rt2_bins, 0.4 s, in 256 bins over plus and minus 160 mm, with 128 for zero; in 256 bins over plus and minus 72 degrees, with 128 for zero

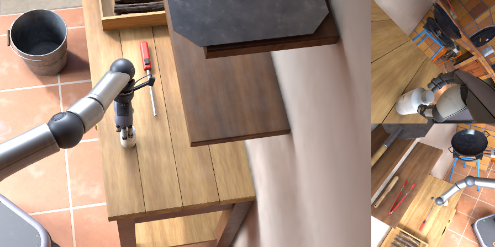R 519 -321 105, 1 0 -100, -81 -59 -1, 35, tips 13 16 104, 20 63 106, 5 64 105, -8 34 55. Camera -60 -825 1789, 37 20 -91, 58 -81 6

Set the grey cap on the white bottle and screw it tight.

0 129 127 129 128 128 198 136 128 128 128 128 128 128 128 128 128 128 128 128
